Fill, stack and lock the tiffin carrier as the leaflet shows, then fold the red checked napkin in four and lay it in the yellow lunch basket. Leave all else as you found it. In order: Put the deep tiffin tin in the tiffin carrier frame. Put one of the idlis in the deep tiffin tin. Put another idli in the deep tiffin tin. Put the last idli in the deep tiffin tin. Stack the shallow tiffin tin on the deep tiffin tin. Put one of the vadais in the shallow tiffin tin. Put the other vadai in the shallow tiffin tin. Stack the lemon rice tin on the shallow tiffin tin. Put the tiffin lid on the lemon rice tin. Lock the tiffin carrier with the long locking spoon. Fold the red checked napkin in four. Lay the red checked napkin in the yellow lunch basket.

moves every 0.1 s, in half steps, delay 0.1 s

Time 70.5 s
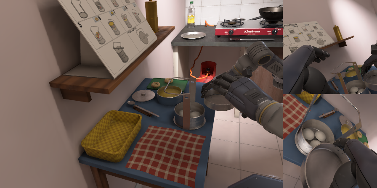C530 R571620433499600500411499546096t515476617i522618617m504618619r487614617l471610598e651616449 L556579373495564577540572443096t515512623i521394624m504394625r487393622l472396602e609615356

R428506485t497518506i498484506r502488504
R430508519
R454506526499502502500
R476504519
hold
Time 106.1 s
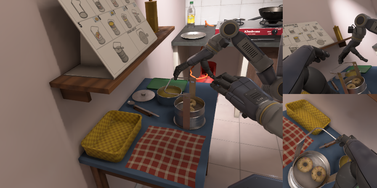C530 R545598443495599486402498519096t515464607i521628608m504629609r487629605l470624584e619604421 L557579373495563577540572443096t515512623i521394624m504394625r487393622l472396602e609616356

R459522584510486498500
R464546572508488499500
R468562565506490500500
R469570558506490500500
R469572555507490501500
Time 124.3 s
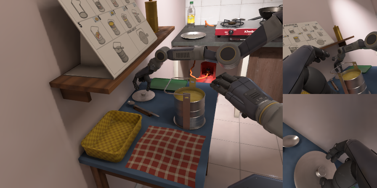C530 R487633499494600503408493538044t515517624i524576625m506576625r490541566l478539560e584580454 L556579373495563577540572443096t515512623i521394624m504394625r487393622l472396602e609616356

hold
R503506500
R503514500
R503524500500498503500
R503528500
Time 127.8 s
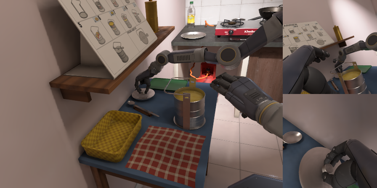C530 R487637499493600503408492537017t515530624i524561625m506563625r490542557l478541551e585582454 L556579373495563577540572443096t515512623i521394624m504394625r487393622l472396602e609616356

Rt502524492i498490497m500487495
Rt502526490i498489496m500486494r500501499
hold
R507494498i498488496
R518488494
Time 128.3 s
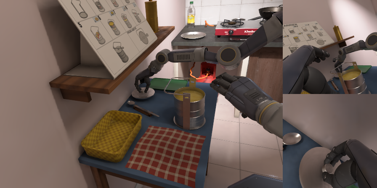C530 R487636499493600503408492537016t515531624i524561625m506563625r490543556l478542551e585582454 L556579373495563577540572443096t515512623i521394624m504394625r487393622l472396602e609616356

R536476489500498500500e516522463
R557462483500496500500
R573452476500496500500
R585446473501496498500
R587442472501494498500
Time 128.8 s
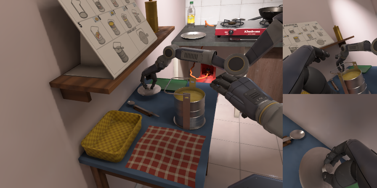C530 R498628495492600503407492535016t515531624i524561625m506563625r490543556l478542551e591590444 L556579373495563577540572443096t515512623i521394624m504394625r487393622l472396602e609615356

R587442472498494499500
R587444472498494499500e533524471
R589444474498494499500
R587442472498494499500
R587442472500494497500
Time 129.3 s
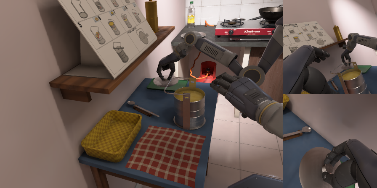C530 R522613488492600503405492530016t515531624i524561625m506563625r490543556l478542551e602599435 L556579373495563577540572443096t515512623i521394624m504394625r487393622l472396602e609615356

R589442474500494497500
R589442474498494499500
R587444464500494500500e510504488
R583448453501492498500e510502482
R576454436500492497500
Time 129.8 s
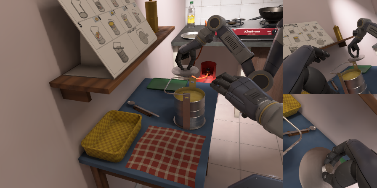C530 R545597479492600503404491525016t515531624i524561625m506563625r490543556l478542551e609602432 L556579373495563577540572443096t515512623i521394624m504394625r487393622l472396602e609616356

R565462422498492499500
R552472410498492499500
R540480402500492497500
R532484396498492499500
R529488393498492499500
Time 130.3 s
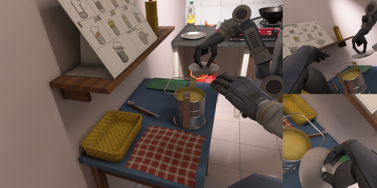C530 R561588458492600503402492518016t515531624i524561625m506563625r490543556l478542551e617605426 L557579373495563577540572443096t515512623i521394624m504394625r487393622l472396602e609616356

R517502398500490500500
R492526408500488500500e555516497
R470548431498488499500e550518512
R452562464498490499500e537518524
R451558489500492500500e522514524
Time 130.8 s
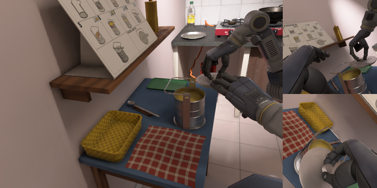C530 R561593432492600502401492508016t515531624i524561625m506563625r490543556l478542551e630609424 L557579373495563577540572443096t515512623i521394624m504394625r487393622l472396602e609615356

R465540501499494502500
R482520503
hold
hold
hold
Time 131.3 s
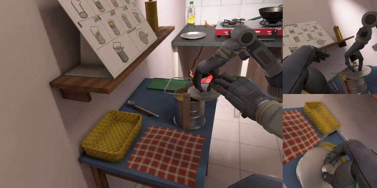C530 R553602430492600502400492504016t515531624i524561625m506563625r490543556l478542551e633611428 L556579373495563577540572443096t515512623i521394624m504394625r487393622l472396602e609615356

hold
hold
R502498501
R500498503
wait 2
R504498501
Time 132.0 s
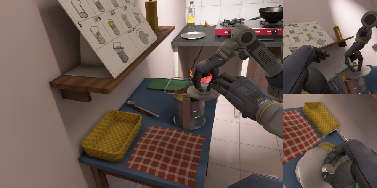C530 R553602431492600502400492504016t515531624i524561625m506563625r490543556l478542551e633611428 L556579373495563577540572443096t515512623i521394624m504394625r487393622l472396602e609615356

hold
R502500501
R490502505502498501500
R481506510
R467506517498500499500
R456504520497500497500
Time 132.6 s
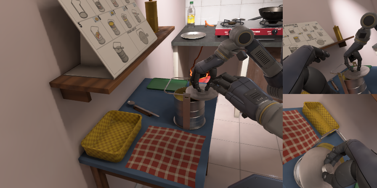C530 R550603432492600502400492503016t515531624i524561625m506563625r490543556l478542551e632611428 L557579373495563577540572443096t515512623i521394624m504394625r487393622l472396602e609615356

R455502519498500496500
R463502515498500496500
R478506510
R492510506
R499510504500500503500
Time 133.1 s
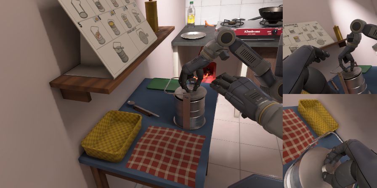C530 R540605436495600500400495503016t515531624i524561625m506563625r490543556l478542551e623607425 L556579373495563577540572443096t515512623i521394624m504394625r487393622l472396602e609615356

R500506503502500504500
R502504501503500505500
R504504501502500507500
hold
hold
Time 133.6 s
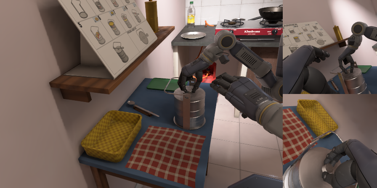C530 R539606436491600502400491503016t515531624i524561625m506563625r490543556l478542551e626609427 L556579373495563577540572443096t515512623i521394624m504394625r487393622l472396602e609615356

hold
Rt501513496i499494498m500492497
Rt500501500i500500501m500499500
Rt500499500i500502500m500501500
Rt500498500i500502500m500503500
Rt500497499i500503499m500503499
Rt500492500i500509500m500507500r500499502l500499501
Rt499486501i499512500m500509500r500497503l501498505
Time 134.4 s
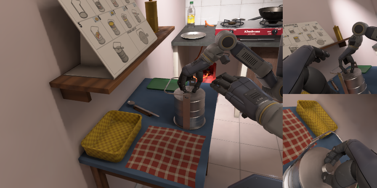C530 R539607436491600502400491503022t516529624i524564625m506567626r490543556l478542551e626609427 L556579373495563577540572443096t515512623i521394624m504394625r487393622l472396602e609615356

Rt499486501r500498506l500499503
Rt499487501i500504500r500499504l501499505
Rt500491500l501499504
Rr500500502
Rt500497500r500500502l500499502
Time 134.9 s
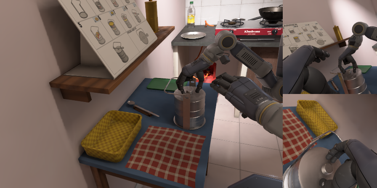C530 R539607436491600502400491503046t515515624i524576626m506576626r490540562l479540557e626609427 L556579373495563577540572443096t515512623i521394624m504394625r487393622l472396602e609615356

Rr500500502
Rt500500501r500500502l500500501
Rt500501501r500500502
R503494500t500508501i500495500m500494500r500500502
R503484497t500513500
R502462504500500503500i500494500m500494500
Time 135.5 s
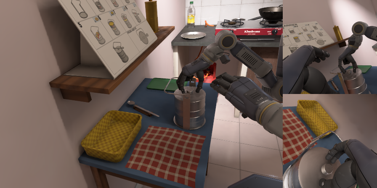C530 R539606436492600502400491503040t515517625i524573626m506573626r490540566l479539559e626609427 L557579373495563577540572443096t515512623i521394624m504394625r487393622l472396602e609615356

R503440518499498507500i500495500m500496500e465480480
R502434544498496514500t501509498i499494499m500494498r500500499
R501444575499492523500t500501500i500499500m500499500r499500500
R496466597498492527500i500499500
R483490605498492527500i500501501m500501501r500500501
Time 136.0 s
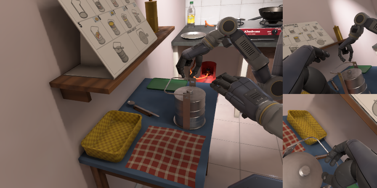C530 R539592448478598500402478499023t515529624i524566625m506566625r490540566l479539559e618605425 L556579373495563577540572443096t515512623i521394624m504394625r487393622l472396602e609615356

R470516599498492524500
R461538585496494523500e505510528
R456550578497494521500e506508524
R454554574500494521500e498504524
R448558566499494520500
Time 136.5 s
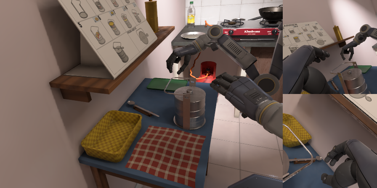C530 R528599473458591496409458493025t515527625i523567626m506567626r490540566l479539559e617607434 L556579373495563577540572443096t515512623i521394624m504394625r487393622l472396602e609615356

R440564551499496520500
R431568530499496520500
R427570508499494520500
R426568491498494517500
R425568477498496514500
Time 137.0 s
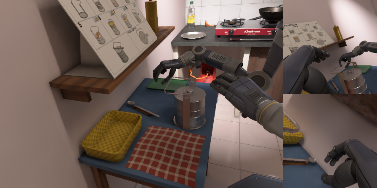C530 R509617482443582491419442490025t515527625i523567626m506567626r490540566l479539559e613606440 L556579373495563577540572443096t515512623i521394624m504394625r487393622l472396602e609615356

R429564473500496513500e466480502
R436558473501496511500
R447546478501498511500
R465532483501498508500
R484516488
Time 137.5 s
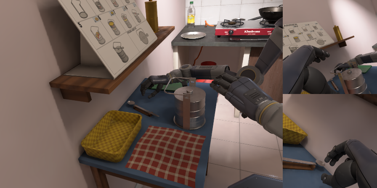C530 R492632477435575489426434488025t515527625i523567626m506567626r490540566l479539559e604602442 L556579373495563577540572443096t515512623i521394624m504394625r487393622l472396602e609615356

hold
R500498497
hold
hold
hold
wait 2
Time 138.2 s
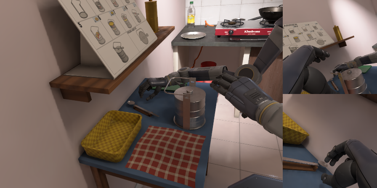C530 R490633476434574489427433488025t515527625i523567626m506567626r490540566l479539559e603600443 L556579373495563577540572443096t515512623i521394624m504394625r487393622l472396602e609615356

R504498498
hold
hold
hold
B504500501
B513500503
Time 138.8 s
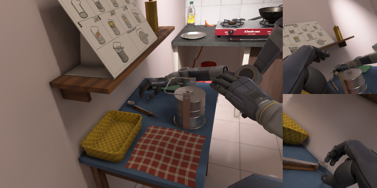C530 R490633476434574489427433487025t515527625i523567626m506567626r490540566l479539559e603601443 L556579373495563577540572443096t515512623i521394624m504394625r487393622l472396602e609615356

B523500505
R495504503 B525500505
B517500503
hold
hold
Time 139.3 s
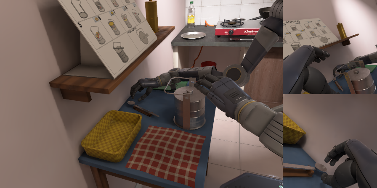C530 R478635478435575488426434487025t515527625i523567626m506567626r490540566l479539559e593600446 L546579377495564577541572443096t515512623i521394624m504394625r487393622l472396602e601615359

hold
hold
hold
hold
hold
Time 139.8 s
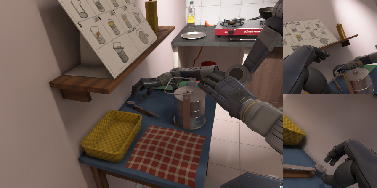C530 R480634478434574488427433487025t515527625i523567626m506567626r490540566l479539559e594600446 L548579376494563577541572444096t515512623i521394624m504394625r487393622l472396602e601615359

hold
hold
R501498498
R493506499
R484512497
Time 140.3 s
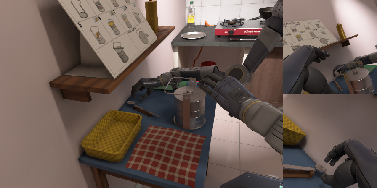C530 R480634477434574488427433487025t515527625i523567626m506567626r490540566l479539559e594600446 L548579376494563577541572444096t515512623i521394624m504394625r487393622l472396602e601615359

R478516494
R477518493
R480516496
R483512496
R487508497
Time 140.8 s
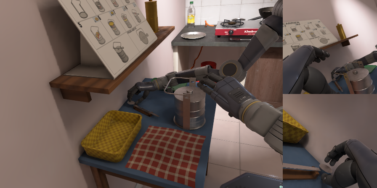C530 R474638476434574488427433486025t515527625i523567626m506567626r490540566l479539559e589597449 L548579376494563577541572444096t515512623i521394624m504394625r487393622l472396602e601615359

R490506496
hold
hold
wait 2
Rt500507500i500493500m500494500
hold
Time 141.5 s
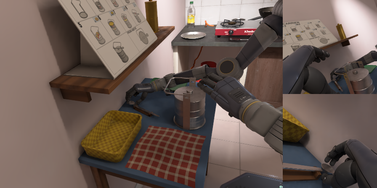C530 R472640476434574488427433487025t515527625i523567626m506567626r490540566l479539559e586595451 L548579376494563577541572444096t515512623i521394624m504394625r487393622l472396602e601615359

Ri500492499m500494499
Rt500506499i500492499m500494499
Rt500501500
Ri500495500m500501500
Rt500501500i500496500m501500500
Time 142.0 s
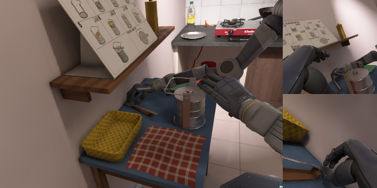C530 R472640476434574488427433486008t515534625i524556626m506558625r490540566l479539559e586595451 L548579376494563577541572444096t515512623i521394624m504394625r487393622l472396602e601615359

Rt501510497i499497499m500497499r500500499l500500499
Rt502518494i498493497m499492497r500500497l501500497
Rt502522492i497490495m499490496
Rr500500497l501501497
Ri498489495m499490496r500500497
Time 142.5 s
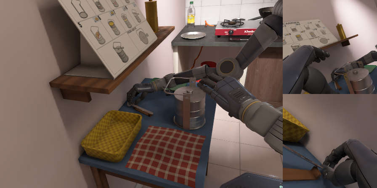C530 R472640476434574488427433486004t515536624i523554626m506557625r490540564l479539557e586595451 L548579376494563577541572444096t515512623i521394624m504394625r487393622l472396602e601615359

Rr500500497l500500498
Rr500500497l500500498
hold
Rt503519493r500501498l500501498
hold
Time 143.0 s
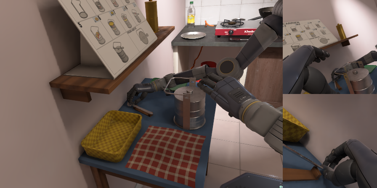C530 R472640476434574488427433486004t514536624i524553625m505556625r490540559l479540554e586595451 L548579376494563577541572444096t515512623i521394624m504394625r487393622l472396602e601615359

hold
hold
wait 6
R500488500
R502476501
R511464502
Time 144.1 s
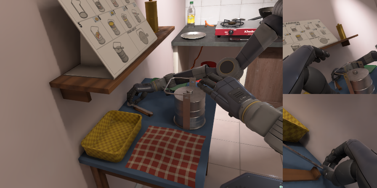C530 R472639476434574488427433487004t515536624i524553625m505556625r490541558l479541553e586595451 L548579376494563577541572444096t515512623i521394624m504394625r487393622l472396602e601615359

R523458504
R539460504
R549466508
R543476508
R527482505
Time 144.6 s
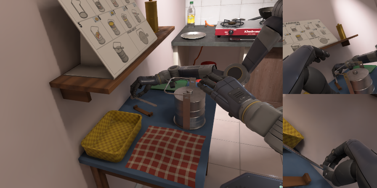C530 R479629477434574488427433486004t515536624i524553625m505556625r490541558l479541552e593600446 L548579376494563577541572444096t515512623i521394624m504394625r487393622l472396602e601615359

R514490502
hold
hold
hold
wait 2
R512496508500504503500
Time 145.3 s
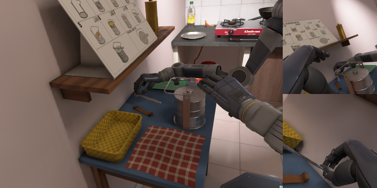C530 R482627478434574488427433487004t515536624i524553625m505556625r490541558l479541552e596602445 L548579376494563577541572444096t515512623i521394624m504394625r487393622l472396602e601615359

R527492515500508506500
R547486528501516511500
R565482538501522517500
R577480545501526520500e572532481
R582478549503528521500
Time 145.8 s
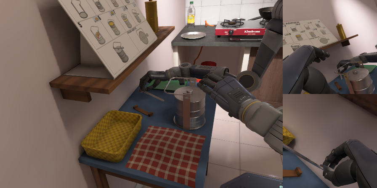C530 R491624484428569497431428494004t515536624i524553625m505556625r490541558l479541552e606607442 L548579376494563577541572444096t515512623i521394624m504394625r487393622l472396602e601615359

R585478552503530518500
R586476553500530516500
R588474555496526510500
R587474552493524505500
R583474548492520501500
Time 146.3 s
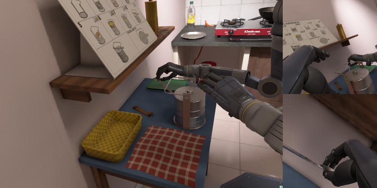C530 R514618499420558518443418510004t515536624i524553625m505556625r490541558l479541552e631615443 L548579376494563577541572444096t515512623i521394624m504394625r487393622l472396602e601616359

R577474545491518498500
R571474543490516496500e576488547
R567474542488512495500
R568476540490514494500
R575480523494520500500
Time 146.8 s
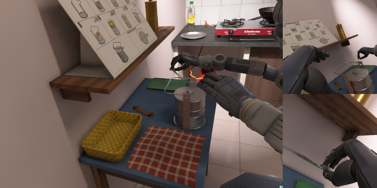C530 R535611512425561525445421526004t515536624i524553625m505556625r490541558l479541552e655614457 L548579376494564577540572444096t515512623i521394624m504394625r487393622l472396602e601615359

R578482504501524511500
R567488484507524519500
R552494468512524523500
R541496464514524523500
R540498466516524524500
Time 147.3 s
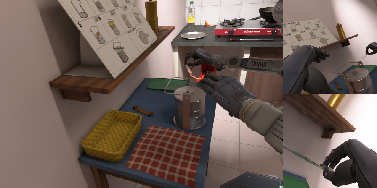C530 R553607512426552542460415534004t515536624i524553625m505556625r490541558l479541552e672608449 L548579376494564577541572444096t515512623i521394624m504394625r487393622l472396602e601615359

R540500469516522524500
R539500470516522524500
R539498470514522523500
R536498473514522520500
R528500480513518516500
